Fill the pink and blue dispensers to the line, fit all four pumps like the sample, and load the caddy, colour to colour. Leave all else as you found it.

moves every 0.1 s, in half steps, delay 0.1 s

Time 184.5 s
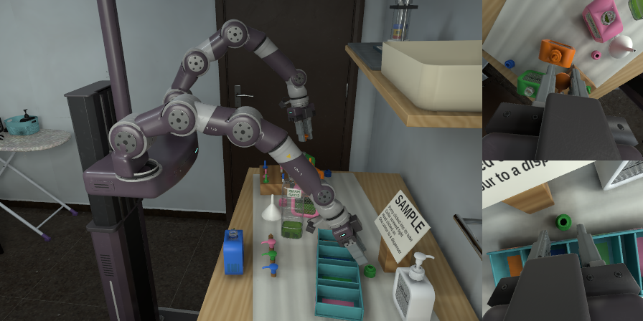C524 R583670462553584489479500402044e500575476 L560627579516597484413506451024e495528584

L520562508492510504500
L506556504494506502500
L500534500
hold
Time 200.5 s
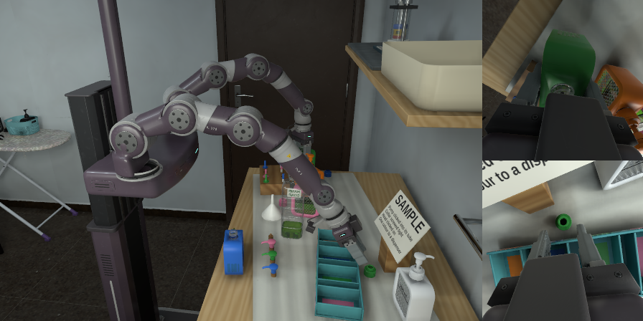C524 R582670462553584488479500402044e500575476 L562659617500600500545500411058e510555602

L481392472504508498500
L471400457504510498500
L463408447502512498500
L453420437502512498500
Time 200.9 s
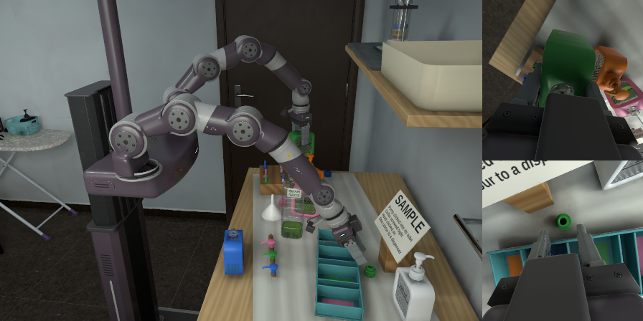C524 R582670462553584488479500402044e500575476 L559637612502600502540501408058e502538596

L446434429502514498500
L438448423502518498500
L432460418502520500500
L428474416500522500500
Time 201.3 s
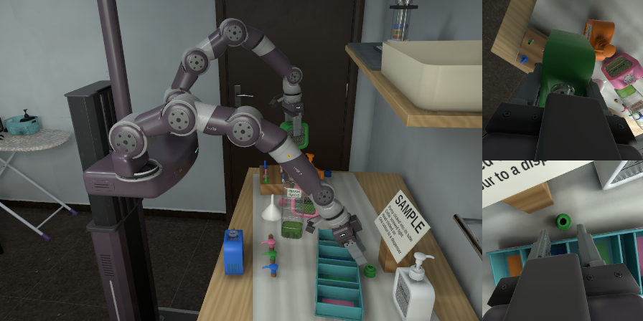C524 R582670462553584488479500402044e500575476 L548624598505600504530502405058e490524588

L426486416498526500500
L426498416498530500500
L424506416496534502500
L424514414496540504500
